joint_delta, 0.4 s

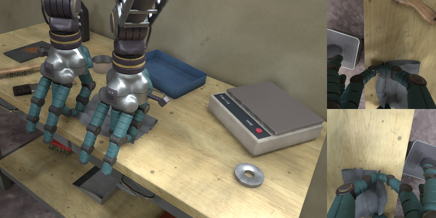R joints 1 66 26 92 -64 50 -133, 685 63 26, 2 0 -100, -95 -30 -2, 0, tips 0 -28 230, 37 145 222, 0 0 231, -37 146 221. L joints -25 58 -46 111 45 25 153, 620 268 26, 2 1 -100, 95 30 2, 0, tips 0 26 229, 37 -139 225, 0 -1 231, -37 -141 224. Torso joints 251. Camera 271 -470 604, 59 57 -57, 74 -67 10

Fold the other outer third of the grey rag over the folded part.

R498498508487520528483500t500518494i500486508m500475485r500483510 L490500479488486545518500t500482493i500514507m500527485r500517509
